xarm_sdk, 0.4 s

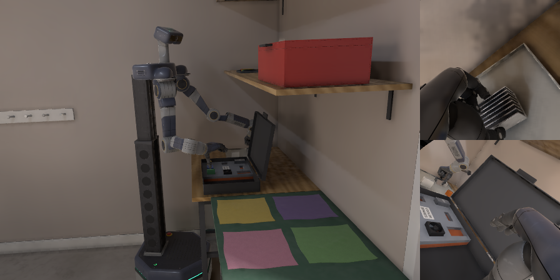R 354 -301 203, 29 44 -85, 47 71 53, 96, tips 15 -12 123, 21 106 124, 4 106 125, -13 107 122, -28 104 102. L 545 461 32, 0 0 -100, 16 -99 0, 25, tips 15 -18 124, 15 -73 125, 6 -44 69, -10 -40 61, -21 -39 55. Base. Camera 544 -1938 721, -13 96 -25, 99 12 -4
right.set_servo_cartesian([354.3, -301.4, 202.6, 148.0, 0.0, 146.3])
right.set_gripper_position(850)
right.move_thumb(14.9, -12.0, 123.1)
right.move_index(21.1, 105.7, 124.2)
right.move_middle(4.0, 106.3, 125.3)
right.move_ring(-12.5, 106.7, 121.6)
right.move_little(-28.1, 104.4, 102.2)
left.set_servo_cartesian([545.0, 461.4, 32.0, 180.0, -0.1, 9.3])
left.set_gripper_position(221)
left.move_thumb(15.1, -18.3, 124.3)
left.move_index(15.3, -72.5, 125.1)
left.move_middle(6.5, -43.9, 69.2)
left.move_ring(-9.5, -39.9, 61.4)
left.move_little(-20.5, -38.9, 55.3)
base.move(0.0, 0.0, 0.0)

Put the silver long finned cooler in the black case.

right.set_servo_cartesian([354.3, -301.6, 202.6, 148.0, -0.1, 146.3])
left.set_servo_cartesian([544.8, 461.4, 34.1, 180.0, -0.1, 9.3])
left.set_gripper_position(89)
left.move_thumb(16.3, -37.2, 120.2)
left.move_index(17.5, -54.0, 120.3)
left.move_middle(6.5, -44.0, 64.5)
left.move_ring(-9.5, -40.8, 56.8)
left.move_little(-20.9, -40.0, 52.2)
